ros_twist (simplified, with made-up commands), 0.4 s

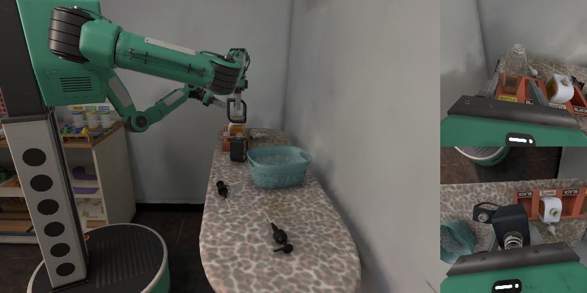R 660 -32 934, -1 0 -100, 32 95 0, 56. L 736 283 876, 82 -39 -42, -43 -90 0, 67. Base. Camera 129 -1063 1170, 37 86 -35, 92 -40 -1

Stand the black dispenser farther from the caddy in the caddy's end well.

right_twist: {linear: {x: 0.051, y: 0.090, z: -0.175}, angular: {x: -0.01, y: -0.01, z: -0.26}}
right_gripper: {position: 0.051}
left_twist: {linear: {x: 0.000, y: 0.001, z: 0.000}, angular: {x: 0.00, y: 0.00, z: 0.00}}
left_gripper: {position: 0.067}
cmd_vel: {linear: {x: 0.000, y: 0.000}, angular: {z: 0.000}}
